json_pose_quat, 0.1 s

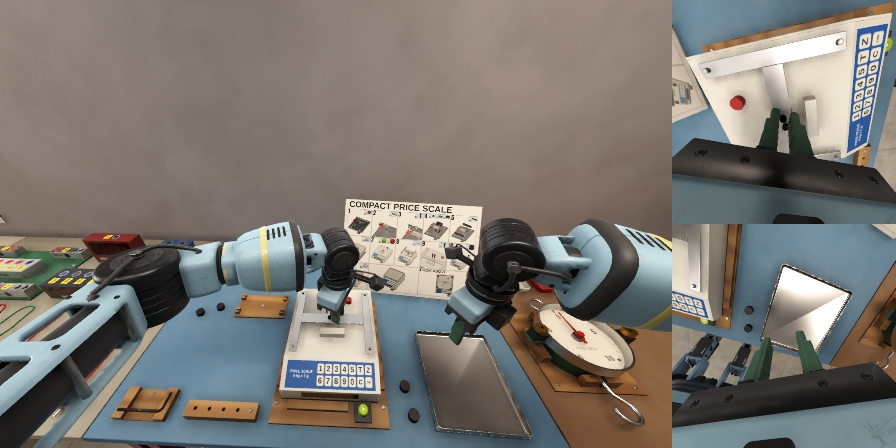R 379 -237 185, 1 0 -100, 51 -86 0, 33. L 465 9 105, 0 0 -100, -91 41 0, 14. Base. Camera 117 3 602, 84 3 -55, 3 -100 0
{"right": {"position": [0.379, -0.237, 0.185], "rotation": [0.000, -0.965, -0.263, -0.003], "gripper": 0.033}, "left": {"position": [0.465, 0.009, 0.105], "rotation": [0.001, 0.543, -0.840, 0.000], "gripper": 0.014}, "base": [0.000, 0.000, 0.000]}

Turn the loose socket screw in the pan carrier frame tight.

{"left": {"position": [0.467, 0.009, 0.104], "rotation": [0.005, 0.703, -0.712, -0.002]}}
